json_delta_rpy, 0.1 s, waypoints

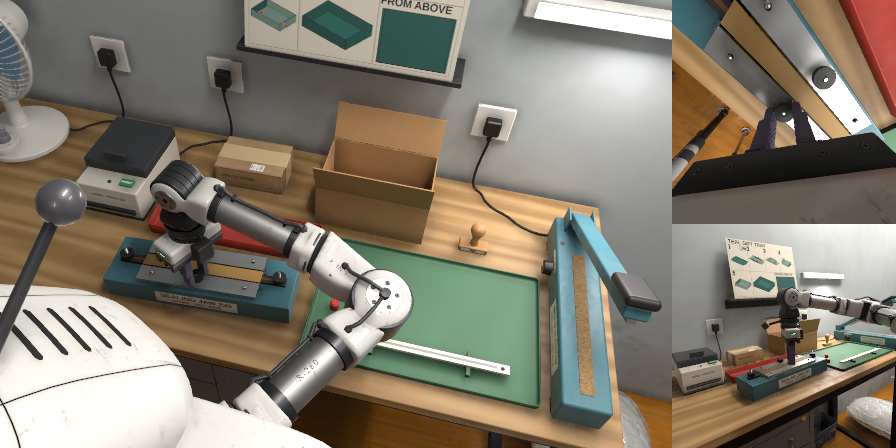R 626 157 87, -1 0 -100, 91 -42 -1, 23. Base. Camera 58 -219 945, 66 14 -74, 26 -97 5

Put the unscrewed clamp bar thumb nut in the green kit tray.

{"arm": {"position": {"x": 0.0, "y": -1.9, "z": 21.0}, "rotation": {"roll": -0.2, "pitch": 0.0, "yaw": -0.5}, "grip": 0.12}, "base": {"forward": 0.2, "left": 0.0, "turn_left": 0.0}}
